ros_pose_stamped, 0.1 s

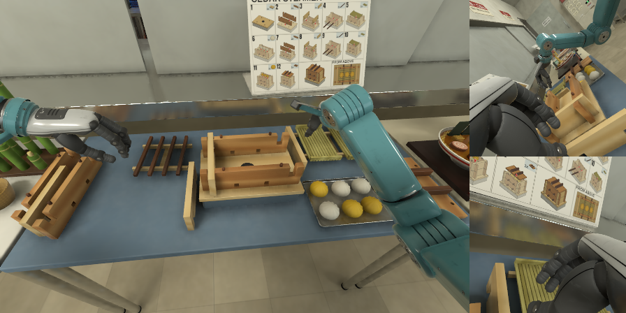R 641 -282 133, 30 11 -95, 77 -62 17, 23, tips 15 28 124, 24 66 125, 6 66 125. L 502 212 207, 8 -40 -91, -17 90 -41, 18, tips 15 -30 124, 24 -63 126, 7 -64 125. Base. Head -5 45. Camera 177 -8 497, 71 -7 -70, -9 -100 0
right_pose: {position: {x: 0.6409, y: -0.2822, z: 0.1327}, orientation: {x: 0.885, y: 0.436, z: 0.163, w: 0.017}}
right_gripper: {position: 0.0227}
right_thumb: {thumb_x: 0.0152, thumb_y: 0.0279, thumb_z: 0.1244}
right_index: {index_x: 0.0236, index_y: 0.0657, index_z: 0.1249}
right_middle: {middle_x: 0.0060, middle_y: 0.0656, middle_z: 0.1255}
left_pose: {position: {x: 0.5020, y: 0.2120, z: 0.2067}, orientation: {x: -0.090, y: 0.974, z: -0.206, w: 0.020}}
left_gripper: {position: 0.0184}
left_thumb: {thumb_x: 0.0147, thumb_y: -0.0301, thumb_z: 0.1244}
left_index: {index_x: 0.0237, index_y: -0.0634, index_z: 0.1258}
left_middle: {middle_x: 0.0066, middle_y: -0.0636, middle_z: 0.1252}
base: {forward: 0.0000, left: 0.0000, turn_left: 0.000}
head: {pan: -0.095, tilt: 0.778}

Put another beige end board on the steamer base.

right_pose: {position: {x: 0.6513, y: -0.2748, z: 0.1276}, orientation: {x: 0.933, y: 0.324, z: 0.155, w: 0.014}}
right_gripper: {position: 0.0228}
right_thumb: {thumb_x: 0.0152, thumb_y: 0.0274, thumb_z: 0.1245}
right_index: {index_x: 0.0236, index_y: 0.0661, index_z: 0.1247}
right_middle: {middle_x: 0.0061, middle_y: 0.0658, middle_z: 0.1255}
left_pose: {position: {x: 0.5020, y: 0.2124, z: 0.2066}, orientation: {x: -0.092, y: 0.974, z: -0.205, w: 0.020}}
left_thumb: {thumb_x: 0.0149, thumb_y: -0.0294, thumb_z: 0.1244}
left_index: {index_x: 0.0237, index_y: -0.0637, index_z: 0.1258}
left_middle: {middle_x: 0.0066, middle_y: -0.0629, middle_z: 0.1251}
base: {forward: 0.0000, left: 0.0001, turn_left: 0.000}
head: {pan: -0.096, tilt: 0.779}
